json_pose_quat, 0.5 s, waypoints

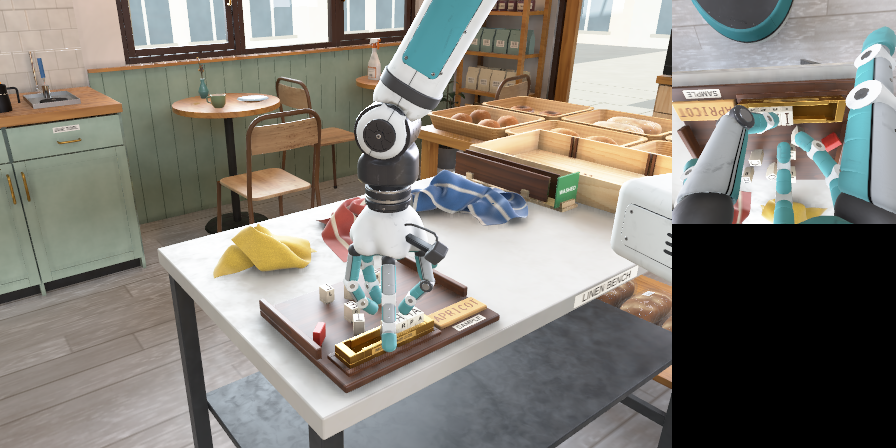R 397 352 77, 2 -2 -100, 66 75 -1, 30, tips 0 -23 146, 111 -36 131, 13 18 147, -14 18 146, -111 -36 131. Base. Camera -239 643 489, 87 -30 -39, -33 -94 -2
{"arm": {"position": [0.397, 0.352, 0.077], "rotation": [0.012, 0.353, 0.935, -0.009], "gripper": 0.030, "thumb": [0.000, -0.023, 0.146], "index": [0.111, -0.036, 0.131], "middle": [0.013, 0.018, 0.147], "ring": [-0.014, 0.018, 0.146], "little": [-0.111, -0.036, 0.131]}, "base": [0.000, 0.000, 0.000]}

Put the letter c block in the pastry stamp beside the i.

{"arm": {"position": [0.455, 0.332, 0.077], "rotation": [0.003, -0.054, 0.999, -0.001], "gripper": 0.031, "thumb": [0.000, -0.024, 0.146], "index": [0.114, -0.037, 0.128], "middle": [0.013, 0.019, 0.147], "ring": [-0.014, 0.019, 0.146], "little": [-0.112, -0.036, 0.129]}}
